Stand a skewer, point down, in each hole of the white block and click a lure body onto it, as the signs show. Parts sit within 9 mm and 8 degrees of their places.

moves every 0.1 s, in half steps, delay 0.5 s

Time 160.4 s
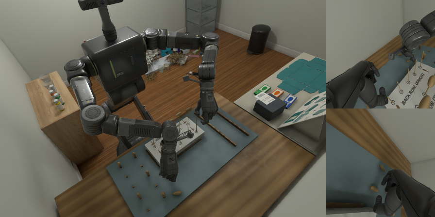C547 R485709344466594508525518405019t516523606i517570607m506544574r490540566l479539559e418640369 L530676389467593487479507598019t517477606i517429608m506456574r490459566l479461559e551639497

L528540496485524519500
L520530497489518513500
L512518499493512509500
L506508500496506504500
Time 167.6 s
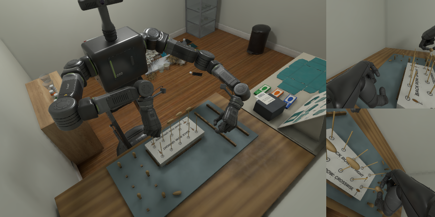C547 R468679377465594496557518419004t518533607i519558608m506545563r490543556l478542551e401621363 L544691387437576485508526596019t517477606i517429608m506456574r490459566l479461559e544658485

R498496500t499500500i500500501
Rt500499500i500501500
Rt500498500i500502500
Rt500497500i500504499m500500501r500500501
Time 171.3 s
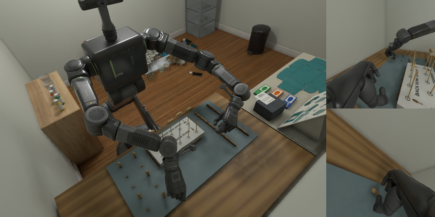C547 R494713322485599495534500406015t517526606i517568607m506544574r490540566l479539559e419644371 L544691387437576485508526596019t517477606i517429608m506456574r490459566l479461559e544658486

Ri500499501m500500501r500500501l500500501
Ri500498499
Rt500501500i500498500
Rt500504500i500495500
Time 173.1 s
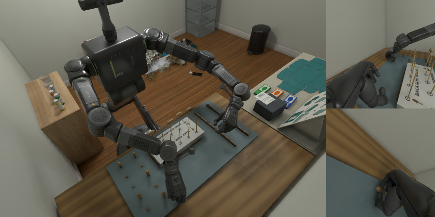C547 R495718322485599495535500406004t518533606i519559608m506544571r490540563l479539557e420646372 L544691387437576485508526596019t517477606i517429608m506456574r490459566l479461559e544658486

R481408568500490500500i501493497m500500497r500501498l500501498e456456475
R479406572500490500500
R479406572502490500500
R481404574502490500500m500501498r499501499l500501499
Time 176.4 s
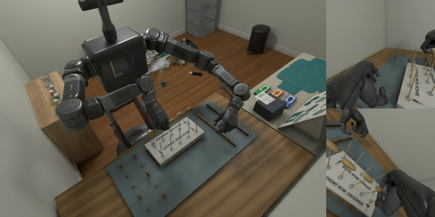C547 R480680385487599490564501423004t517533607i519558608m506545563r490542556l478542551e405624364 L544691387437576485508526596019t517477606i517429608m506456574r490459566l479461559e544658485

Lt536475501i500472510m498489532r500502515l500501506
Lt548456490i503447503m497446551r496477547l496492530
Lt537443475i508440487m498403529r493425548l487458544
Lt508442466i509458480m500403493r492396512l480423522
Lt491459473i507481486l482430498
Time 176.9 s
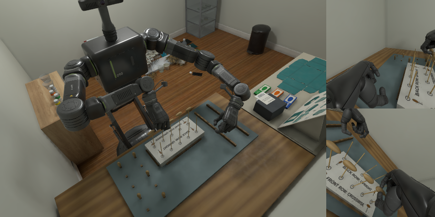C547 R480680385487599490564500423004t517533607i519558608m506545563r490542556l478542551e405624364 L544691387437576485508526596019t517477606i517429608m506456574r490459566l479461559e544658485

Li504494493r499464479l495457481
Lt490495499m500495495r500491492l501489491
Rt501504498i500495498r500501500 Lt495498501r500497497l502494495
Rt500501499i500498499 Li500499499l501497497
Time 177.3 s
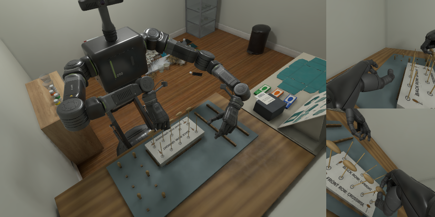C547 R480680385487599490564500423004t517533607i519558608m506545563r490542556l478542551e405624364 L544691387437576485508526596036t571427594i522368608m503383625r485414621l469439601e544658485

R498498500t500499500i500501500r500499500
Rt500498500r500499500 Ll500499499
Rt500498500i500502500 L494498498500498498500
R498496502t500497500i500503500 L477494490499490492500
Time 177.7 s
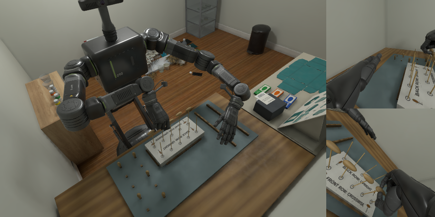C547 R480680385487599490564500423004t517533607i519558608m506545563r490542556l478542551e405624364 L544691387437576485508526596030t557397574i527357597m504347602r482356598l460381588e544658485

Rt499495500i499507500m500500502r500500501l500499501 L454492481497482486500e513494539
R496494502t499491500i499510499m500499506r500498503 L434488473497474482500
R496492500t500494500r500499506l501498505 L423488468497468480500
R496484498t500497500m500500506l501499503 L425486467495470480500
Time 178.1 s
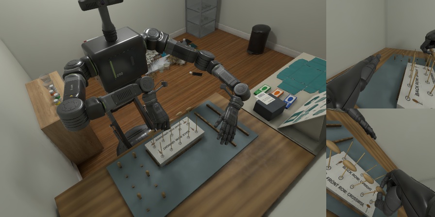C547 R480680385487599490564501423006t518531607i518559608m506545563r490542556l478542551e405624364 L544691387437576485508526596030t556396574i527356596m504346602r482355597l460377585e544658486

R498478498m500500506r500500503l501499506 L436486471495474482500
R496476498500500498500r500500502l500499504 L442488474495476484500
R485484493504498494500r500500502l500499504 L444490476495478486500
R475492486509496491500r500500502 L446490478497480486500
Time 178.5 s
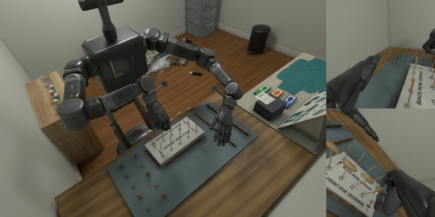C547 R481680386487599490564500423017t517524607i518568608m506544567r490541558l478541552e406624364 L535690382447581476497526596029t556396574i527356596m504346602r482355597l460377585e547656493

R468498480511494489500r500500502 L448490478497480486500
R458502473515492487500r500500502 L442490472497474484500
R445510464521488480500 L429490465495468480500
R437518457526488478500 L421486460494464476500e452554421
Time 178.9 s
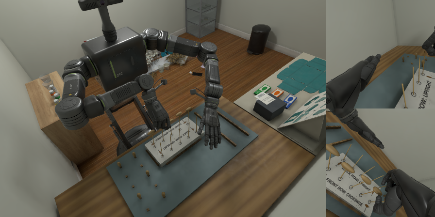C547 R480676385488599490564500423019t517523607i517571607m506544573r490540563l479539558e403622363 L523689376463586465483531594029t556396574i527357596m504346602r482355597l460377585e549648492

R432524455526488476500 L417486458494464476500e443542408
R435526457526488476500 L419486460494464476500e434532401
R437532459526486478500 L421490462494466476500e422528395
R439534458526486478500 L421488462494466476500e412518394
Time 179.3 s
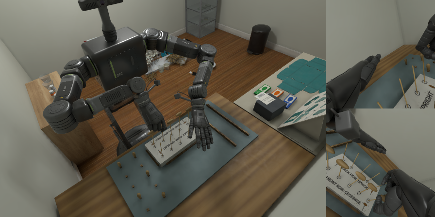C547 R474676381497600499568501426019t517523607i517571607m506544574r490540565l478539560e385626360 L513688371478588459472535590029t556396574i527357596m504346602r482355597l460377585e544657485

R441538458526488476500 L421488462496466476500e400508395
R441542458526488476500 L436496471497472480500e412504420
R441546458524488476500 L456510481497480486500e436506451
R449538464521490480500 L479518492497488492500
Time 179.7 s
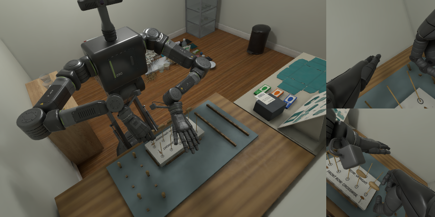C547 R461682372512598518574503433019t517523607i517571607m506544574r490540566l478539560e357633364 L497685362503588453457544579029t556396574i527357596m504346602r482355597l460377585e531664465

R462528473515492485500 L492512497
R479516486509494489500 L498502500
R487510493506496494500 L500500502500500500500
hold
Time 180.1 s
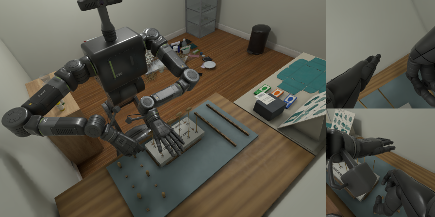C547 R449690364525590537580502441019t517523607i517571607m506544574r490540566l478539560e339636372 L483684355525585453449553568029t556396574i527357596m504346602r482355597l460377585e515665449

hold
R500498504
R500498504500500500500
hold
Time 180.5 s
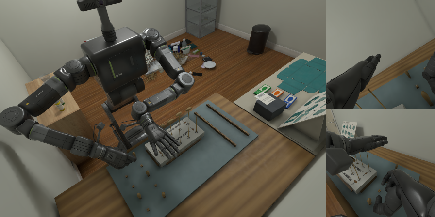C547 R442695359531583547583500445019t517523607i517571607m506544574r490540566l478539560e335638375 L482686354529584453447555565029t556396574i527357596m504346602r482355597l460377585e512666448

hold
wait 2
R502496504 L502498504
R502496506 L504498506
hold
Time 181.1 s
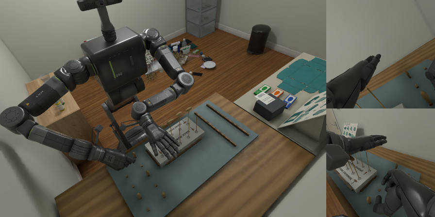C547 R442696359532582548584500445019t517523607i517571607m506544574r490540566l478539560e335638375 L482686354529584454447554565029t556396574i527357596m504346602r482355597l460377585e512666448

R502498504
hold
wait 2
Rt500498504i499504506m499500505
Rt501489513i500514515m499504522
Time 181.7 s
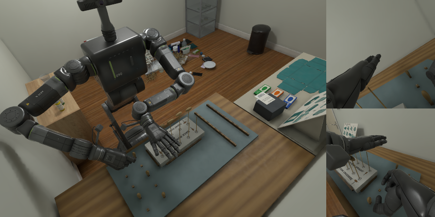C547 R442696359532582548584500445019t517523607i517571607m506544574r490540566l478539560e335638375 L482686354529584454447554565029t556396574i527357596m504346602r482355597l460377585e512666448

Rt501477517i501527517m498525543
Rt499471512i504529509m500549543
Rt499476504i506516502m500550528
Rt498487499i506507499m502536508
Rm501520501
hold
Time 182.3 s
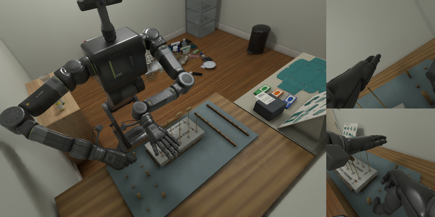C547 R442696359532582548584500445041t518512620i517587623m505548598r490540566l478539560e335638375 L482686354529584454447554565029t556396574i527357596m504346602r482355597l460377585e512666448

L500500502
L502508504500500502500
L502518506
L504518506
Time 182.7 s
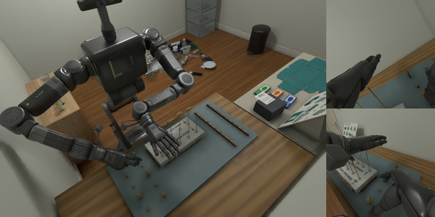C547 R442696359532582548584500445096t516489623i523604625m506601626r490540566l478539560e335638375 L482686354529584454447554565029t556396574i527357596m504346602r482355597l460377585e512666448

L502512502
L502508500498500498500
L502514498496500498500
L506524498492498497500
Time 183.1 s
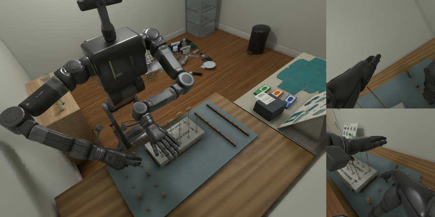C547 R442696359532582548584500445096t516488623i524604625m506606626r490540566l478539560e335638375 L482688354528584454447554566029t556396574i527357596m504346602r482355597l460377585e512668449

L508532499490498495500
L506534502489498493500
hold
hold
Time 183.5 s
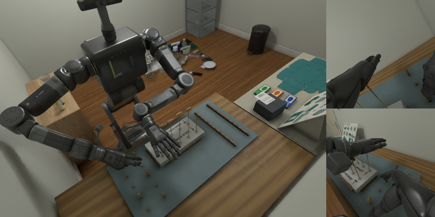C547 R442696360532582548584500445096t516488623i524604625m506606626r490540566l478539560e335638375 L482690354528584454447554565029t556396574i527357596m504346602r482355597l460377585e512668449

hold
hold
L506516498489498493500
L504504500494498494500e500498498
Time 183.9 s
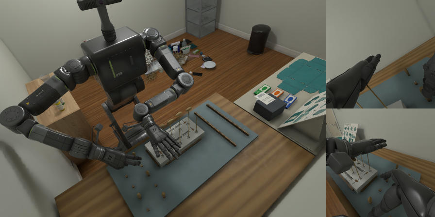C547 R442695360532582547584499445096t516488623i524604625m506606626r490540566l478539560e335638375 L482690355527585454447553566029t556396574i527357597m504347602r482355597l460377585e512669450

L502492498492498495500
L500484500492500497500
L500478504
L505476508496500498500
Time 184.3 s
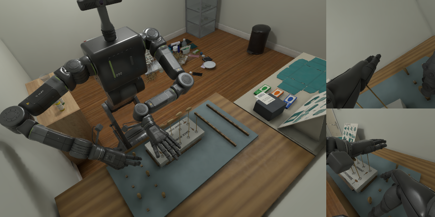C547 R442696360532582548584499445096t516488623i524604625m506606626r490540566l478539560e335638375 L482691355527586456446551567029t556396574i527357597m504347602r482355597l460377585e512669449

L522486520
L543494533502500498500
L555502544e547498539
L553502542504500500500e545496539
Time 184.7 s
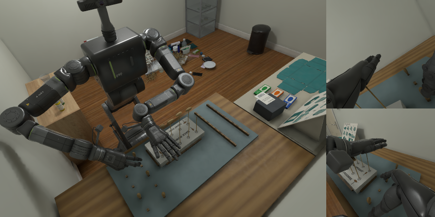C547 R442696359532582548584500445096t516488623i524604625m506606626r490540566l478539560e335638375 L482689354527585455447553566029t556396574i527357597m504347602r482355597l460377585e512667449

L532508530e526500526
L511512511e507506510
L500512502e498506500
L500510500e496506500
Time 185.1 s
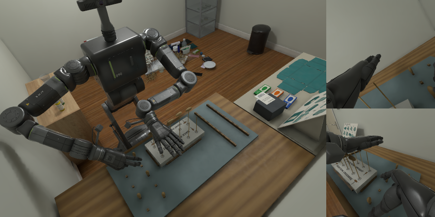C547 R442696359532582548584500445096t516488623i524604625m506606626r490540566l478539560e335638375 L489688359529585455447553566029t556396574i527357597m504347602r482355597l460377585e519667454

L500510502498500498500e496506502
L500512504496498496500e496508502
L502524504492498497500e494514504
L504532502490498495500
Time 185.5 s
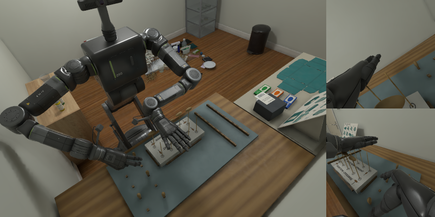C547 R442696359532582548584500445096t516488623i524604625m506606626r490540566l478539560e335638375 L494690363528585456447552567029t556396574i527357597m504347602r482355597l460377585e522668457

L506534500
hold
L508532497
hold
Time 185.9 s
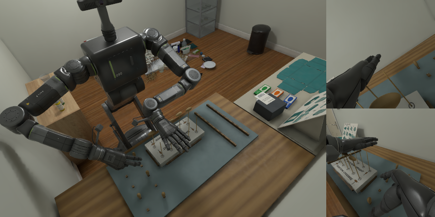C547 R442696360532582548584500445096t516488623i524604625m506606626r490540566l478539560e335638375 L493690363529584455447553566029t556396574i527357597m504347602r482355597l460377585e522668458

L508530499485498491500
hold
hold
L506516500489498493500
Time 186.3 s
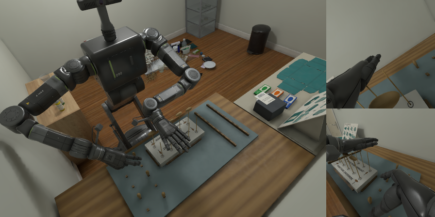C547 R442696360532582548584499445096t516488623i524604625m506606626r490540566l478539560e335638375 L493691363528586457447551567029t556396574i527357597m504347602r482355597l460377585e522668458

L504504500494500496500
L504494498494500496500
L502486500
L498478502
L500478506496500498500
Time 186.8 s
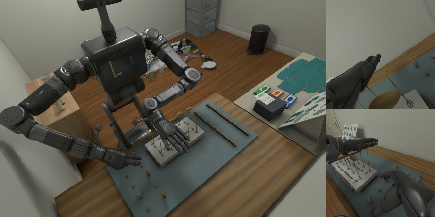C547 R442695360532582548584499445096t516488623i524604625m506606626r490540566l478539560e335638375 L493691363528586457447551568029t556396574i527357597m504347602r482355597l460377585e522668458

L519486517502500498500
L542498527506500496500e530488524
L555502534508500493500e539486533
L551504534506500494500e535490534
